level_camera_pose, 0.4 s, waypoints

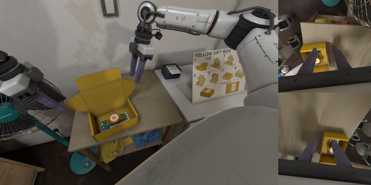R -23 315 413, -21 97 -11, 46 -1 -89, 51. L -319 333 263, 24 97 11, -46 1 89, 50. Base. Head -33 46. Camera 1368, 0 72 70, 100 0 0
R494579353479597489546499411051 L420583316524597511454501589050 B500500500 E500500

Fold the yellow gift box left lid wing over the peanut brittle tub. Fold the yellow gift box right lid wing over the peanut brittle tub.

R492587353479597488546499411000 L422592317524596511454501589000
